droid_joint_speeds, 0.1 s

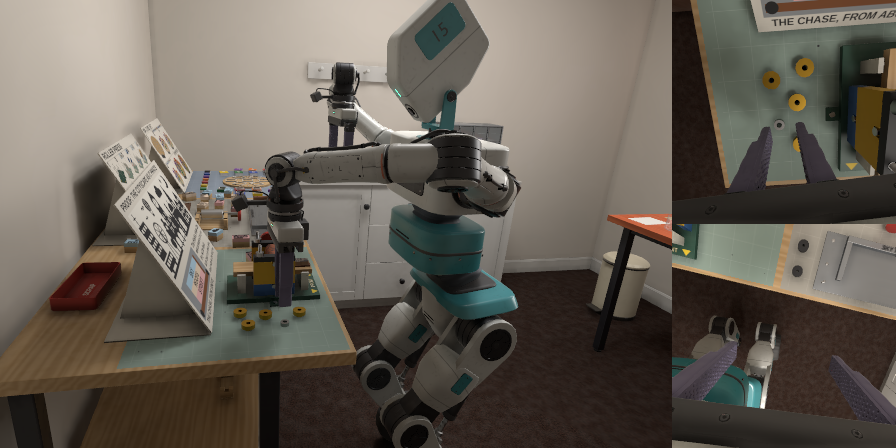R joints 138 57 -90 125 -44 106 -105, 261 -216 1082, 0 0 -100, 0 -100 0, 128. L joints 116 40 -119 87 111 -80 40, 516 247 904, 0 0 -100, 0 -100 0, 34. Torso joints 282. Base. Camera 676 1054 1327, -30 -90 -31, -95 29 5

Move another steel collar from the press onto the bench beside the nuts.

[0.00, -0.01, 0.00, -0.01, 0.00, 0.00, 0.00, 0.00, 0.21, -0.40, 0.29, -0.49, 0.28, -0.48, -0.67, 0.74, -0.002, 0.000, 0.000, 0.00]
